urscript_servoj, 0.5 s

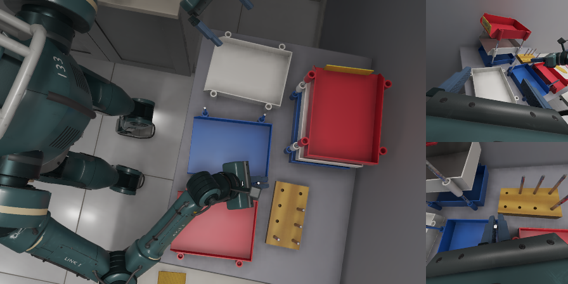R joints 47 25 -53 103 25 -74 -140, 575 -69 87, 69 21 -69, 29 -96 0, 7. L joints -1 34 27 138 -114 77 -6, 424 285 209, 80 -43 -42, -46 -89 4, 110. Torso joints 449. Base. Camera 453 -116 1100, -2 12 -99, 98 19 0
servoj([0.8251, 0.4419, -0.9219, 1.7982, 0.4321, -1.2997, -2.4430]) # right
rq_move(239) # right
servoj([-0.0223, 0.5975, 0.4732, 2.4069, -1.9921, 1.3354, -0.1011]) # left
rq_move(0) # left
set_torso([0.449])
set_base([0.000, 0.000, 0.0000])

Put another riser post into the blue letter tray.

servoj([0.8035, 0.4421, -0.9382, 1.7611, 0.4287, -1.2591, -2.4490]) # right
rq_move(255) # right
servoj([-0.0158, 0.6000, 0.4654, 2.4015, -1.9956, 1.3354, -0.0984]) # left
